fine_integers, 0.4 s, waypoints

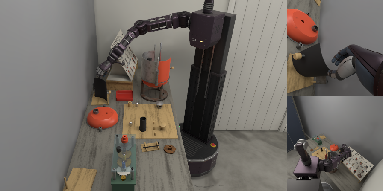R 630 -412 189, 17 -32 -93, 98 16 12, 22, tips 12 22 105, 18 57 105, 3 57 105, -10 57 102, -23 59 92. Base. Camera 1578 812 983, -64 -56 -52, -67 74 3
62956,-41228,18869,18237,21062,-1938,2239,1231,2179,10453,1771,5686,10505,343,5671,10491,-1044,5689,10223,-2302,5871,9154,0,0,0

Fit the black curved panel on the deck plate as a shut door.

63183,-41246,14276,18234,21067,-1936,2250,1234,2134,10380,1758,5763,10441,341,5676,10488,-1086,5630,10155,-2318,5861,9159,12,12,1
